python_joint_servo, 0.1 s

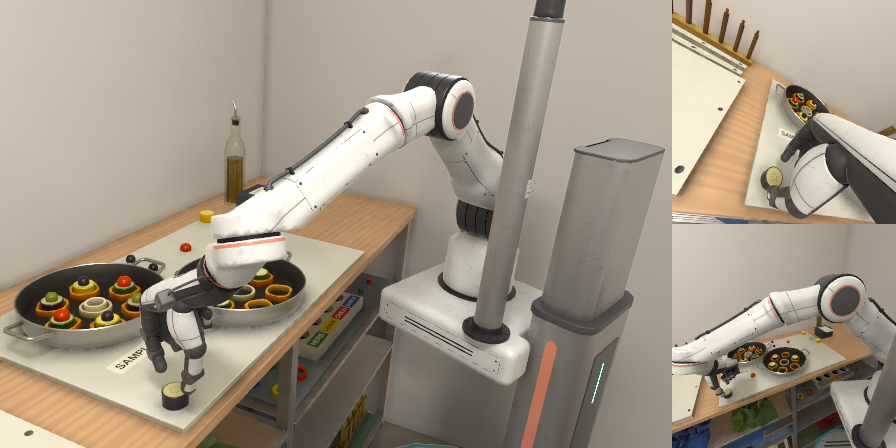R joints -93 42 73 -64 82 81, 157 690 70, 0 0 -100, 100 9 0, 28, tips 22 32 177, 21 101 178, 9 62 105, -14 57 94, -30 56 84. Torso joints 530. Base. Camera -501 1053 599, 65 -68 -35, -70 -71 8
arm.servo_j([-1.624, 0.731, 1.270, -1.113, 1.432, 1.411])
arm.gripper.move(0.028)
arm.move_thumb(0.022, 0.032, 0.177)
arm.move_index(0.021, 0.101, 0.178)
arm.move_middle(0.009, 0.062, 0.105)
arm.move_ring(-0.014, 0.057, 0.094)
arm.move_little(-0.030, 0.056, 0.084)
torso.move(0.530)
base.move(0.000, 0.000, 0.000)

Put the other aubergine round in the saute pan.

arm.servo_j([-1.626, 0.739, 1.274, -1.113, 1.422, 1.425])
arm.move_middle(0.008, 0.061, 0.105)
arm.move_little(-0.031, 0.056, 0.084)
